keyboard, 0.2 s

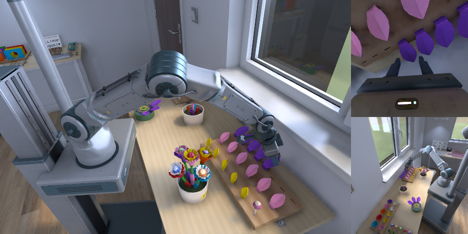R 325 646 581, 40 91 10, 6 -13 99, 51. Base. Camera 704, -5 59 81, 100 9 0

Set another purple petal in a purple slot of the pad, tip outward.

> d2 f3 w1
